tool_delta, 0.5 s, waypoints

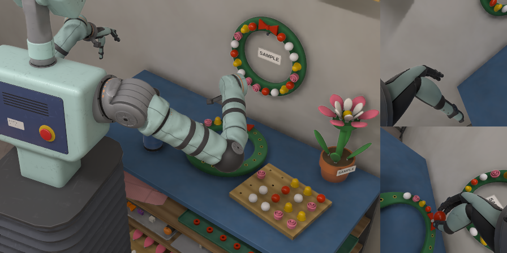R 132 1147 1527, 10 99 11, -5 -11 99, 20, tips 13 23 104, 21 55 105, 5 57 105. L -293 1051 1757, 14 97 22, -53 26 -81, 81, tips 13 10 103, 18 -89 104, 3 -90 105. Base. Camera 2021, 0 63 78, 100 0 0

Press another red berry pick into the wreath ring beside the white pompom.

R612536579495505457486t502519493i498490497m500490497 L500500500500500500500 B500500500
